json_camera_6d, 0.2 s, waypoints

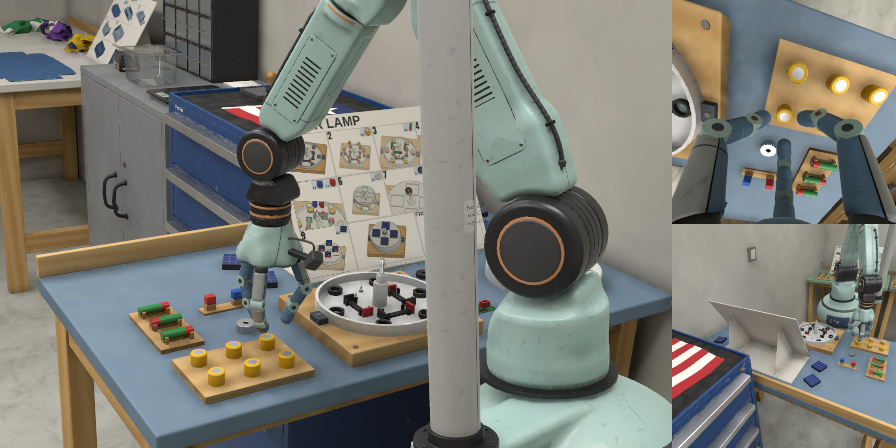R -99 136 1355, -4 94 33, -96 6 -28, 35, tips 0 -26 147, 22 13 146, -22 13 146. Base. Camera 655, 4 -94 -34
{"arm": {"position": [-0.099, 0.136, 1.355], "rotation": [0.288, 0.325, -0.901, -0.957, 0.060, -0.284], "gripper": 0.035, "thumb": [0.000, -0.026, 0.147], "index": [0.022, 0.013, 0.146], "middle": [-0.022, 0.013, 0.146]}, "base": [0.000, 0.000, 0.000]}

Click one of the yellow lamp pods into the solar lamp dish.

{"arm": {"position": [-0.100, 0.152, 1.360], "rotation": [0.287, 0.333, -0.898, -0.957, 0.058, -0.285], "gripper": 0.036, "thumb": [0.000, -0.026, 0.147], "index": [0.022, 0.013, 0.146], "middle": [-0.022, 0.012, 0.146]}, "base": [0.000, 0.000, 0.000]}
